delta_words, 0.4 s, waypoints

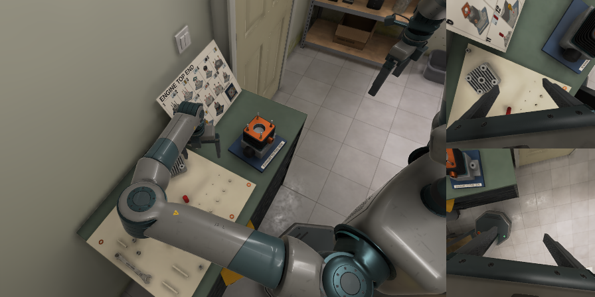R 524 661 647, 0 100 0, 79 0 62, 128. L -139 859 492, 1 100 0, 100 -1 0, 120. Base. Camera 988, -6 86 52, 100 6 0

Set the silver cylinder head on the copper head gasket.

R right 0 tipaway 0 L left 142 down 48 away 12 ccw 23 B500500500
